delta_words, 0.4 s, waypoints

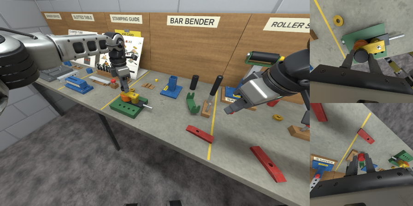R 242 228 225, -11 94 32, -95 0 -31, 21. L -156 299 450, 0 100 -1, 54 -1 -84, 41. Base. Head -3 42. Camera 411, 0 67 74, 100 0 0

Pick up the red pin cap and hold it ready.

R right 0 close 21 L left 1 down 4 near 1 cw 1 close 10 B500500500
